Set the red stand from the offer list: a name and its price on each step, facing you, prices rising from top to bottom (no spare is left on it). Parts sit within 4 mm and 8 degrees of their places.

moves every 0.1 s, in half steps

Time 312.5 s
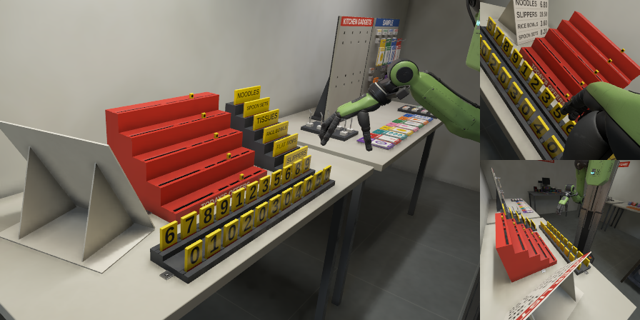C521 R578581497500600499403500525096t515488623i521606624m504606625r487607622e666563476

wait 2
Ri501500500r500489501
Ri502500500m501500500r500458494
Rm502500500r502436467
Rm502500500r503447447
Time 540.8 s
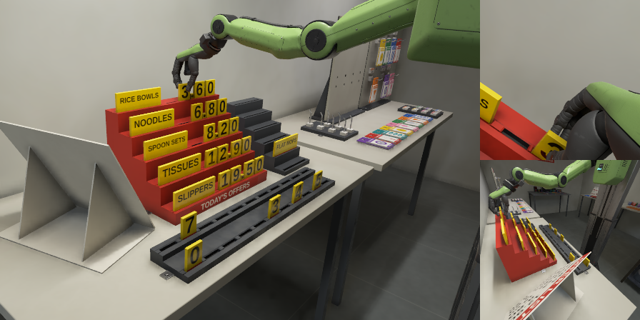C521 R464561552487599501419489558018t515530625i524563625m507564626r490541562e554517501

Rr500499505
R500498500
R500494500
R500482500
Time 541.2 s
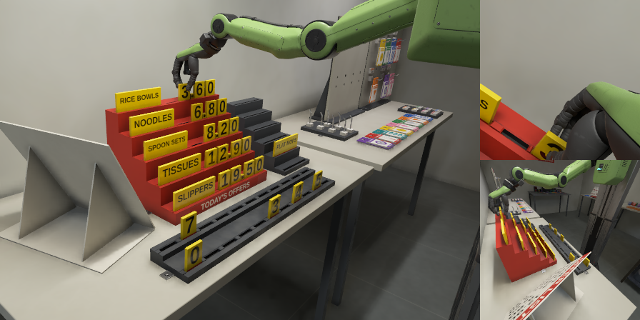C521 R464560552487599501419489558018t515530625i524563625m507563625r490540566e554517501

R501468498
R510462491
R521468480498500499500
R534476469
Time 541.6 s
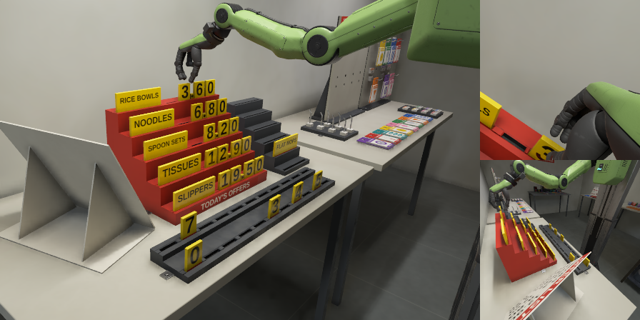C521 R467553549487599500419489558018t515530625i524563625m507563625r490540566e555520500

R546478461498498499500t500496500i500505500m500504500
R556480454t500489500i500511500m500511500
R562480448497498501500t500490500
R565480447
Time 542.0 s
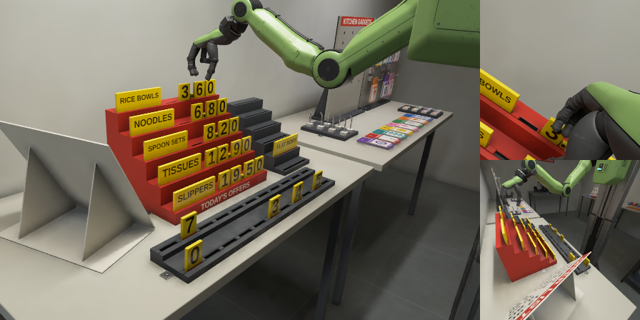C521 R479548540486599499419489557037t515521625i524573625m507573625r490540566e562533494

R562482448497498501500
R550486458
R536490469
R518494483
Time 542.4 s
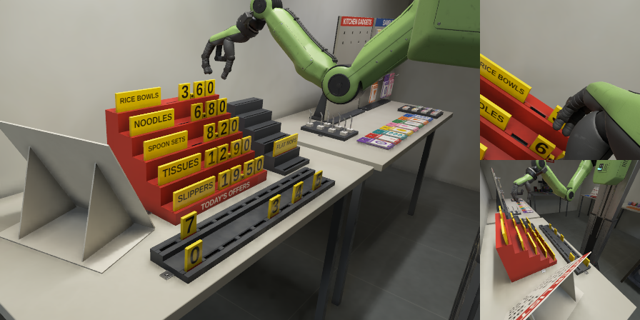C521 R489545532485599498418489556040t515519625i524574625m507574625r490540566e568541488

R505500493
R498502499500500500500
hold
R500500500
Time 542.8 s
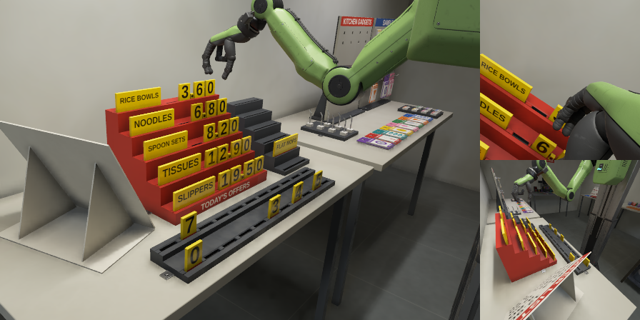C521 R489545532485599498418489556040t515519625i524574625m507574625r490540566e568541488

hold
hold
hold
hold
